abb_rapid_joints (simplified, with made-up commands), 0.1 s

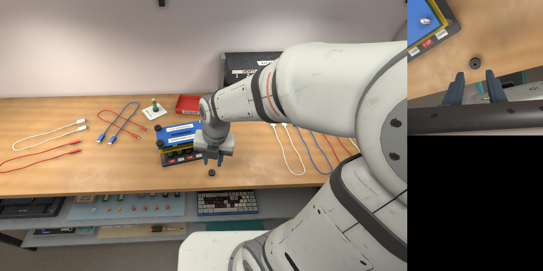R joints -22 -5 137 0 47 32, 343 115 79, 1 1 -100, -18 -98 -1, 33. Torso joints 372. Base. Camera 2 149 582, 67 -1 -74, -1 -100 0
MoveAbsJ [-22.1,-4.9,137.3,0.1,46.8,32.3], v10, fine, tool0;
g_MoveTo 32.6;
Set_torso [372.0];
Set_base [0.0,0.0,0.0];

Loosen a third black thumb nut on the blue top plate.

MoveAbsJ [-23.6,-7.3,130.6,0.1,56.3,55.4], v400, fine, tool0;
